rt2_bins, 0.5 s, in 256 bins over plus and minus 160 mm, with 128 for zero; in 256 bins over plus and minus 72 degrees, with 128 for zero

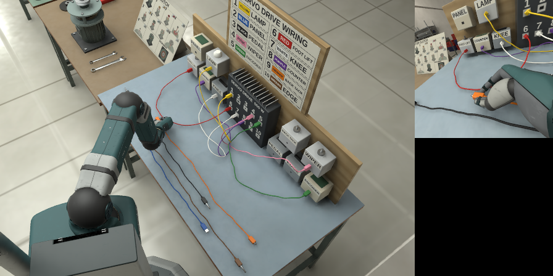R 676 -231 825, 77 28 -57, 29 -95 -8, 4, tips 15 33 125, 16 59 126, 6 44 66. Base. Camera -437 -212 2158, 58 -13 -80, -22 -98 0

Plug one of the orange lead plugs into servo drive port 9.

0 76 94 185 155 127 102 255 128 127 128 128 128 128 128 128 127 128 128 128
